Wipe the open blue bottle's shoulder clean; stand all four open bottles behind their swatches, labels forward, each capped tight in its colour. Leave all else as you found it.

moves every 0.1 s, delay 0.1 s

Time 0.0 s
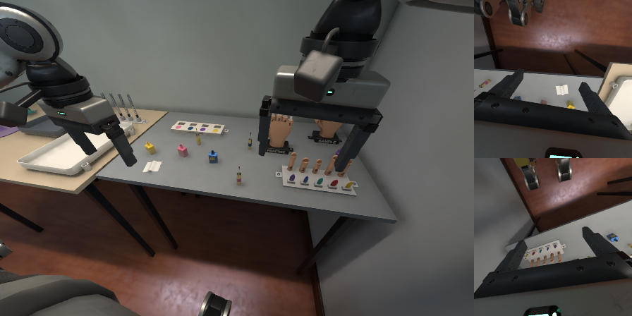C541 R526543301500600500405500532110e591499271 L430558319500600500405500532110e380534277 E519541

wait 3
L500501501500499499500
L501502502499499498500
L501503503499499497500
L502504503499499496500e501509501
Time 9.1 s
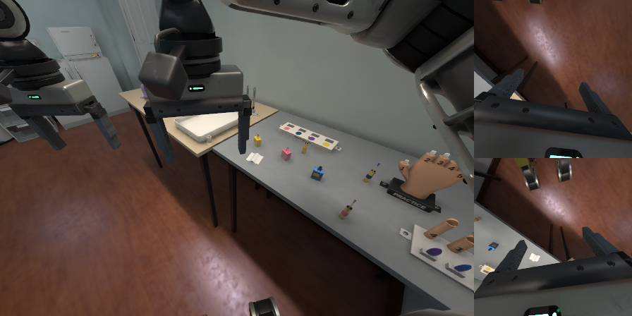C541 R486543304500600500403500477110e556499312 L416552318500600500400500494110e383519258 E487541

hold
hold
hold
hold
R507503504500498500500
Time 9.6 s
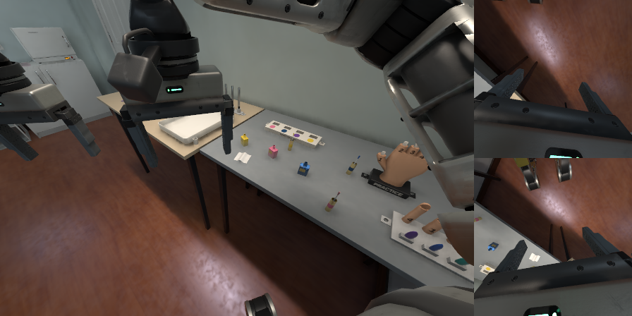C541 R482543303500600500404500472110e552499315 L412552313500600500401500488110e382519251 E484541

R515507509500496500460
R527512517500493500460
R537517522500490500460
R544520526500488500469
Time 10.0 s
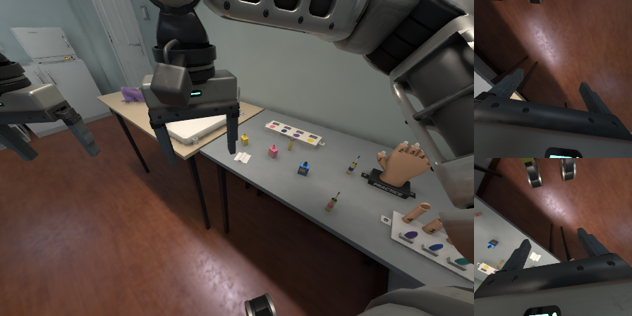C541 R490547308500600500406500465068e563505317 L412552313500600500401500488110e382519251 E484541

R547521528500487500500
R548521529500487500500e548521492
R549521529500487499500e546519488
R548521528500487499500e543518485
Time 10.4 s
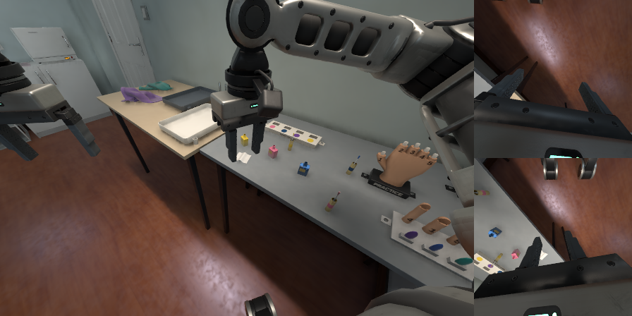C541 R507555318499600500413499450046e579512315 L412552313500600500401500488110e382519251 E484541

R548521528500487500500
R548521529501487500500
R548521529501487499500
R547521529500487499500
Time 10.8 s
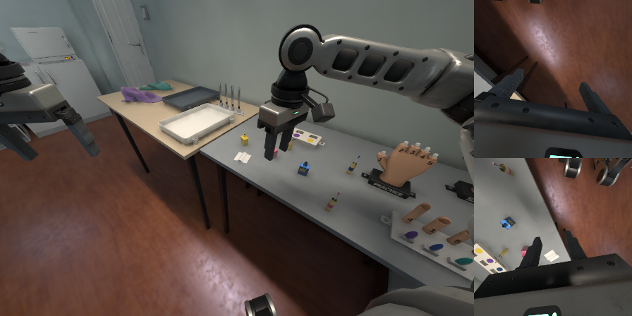C541 R530565332499600500426500433046e599522306 L412552313500600500401500488110e382519251 E484541

R547521528500487500500
R546522527500487500500
R543523525501488500500
R533522520501491499500
